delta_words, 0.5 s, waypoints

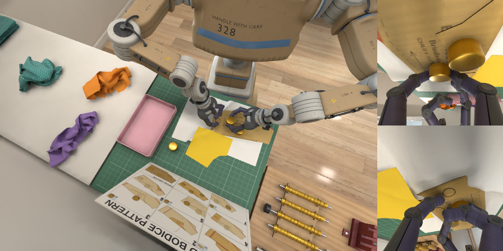R 69 723 272, 37 91 -20, 64 -10 76, 0, tips 0 0 146, 0 11 108. L 129 723 281, -57 79 25, -35 4 -93, 28, tips 0 22 145, 0 -23 146. Base. Camera 1522, -7 94 34, 100 7 0

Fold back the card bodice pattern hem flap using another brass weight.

R right 0t500500500i500500500 L left 9 up 11 away 5 tipnear 1 ccw 18 close 15t500481493i500530487 B500500500
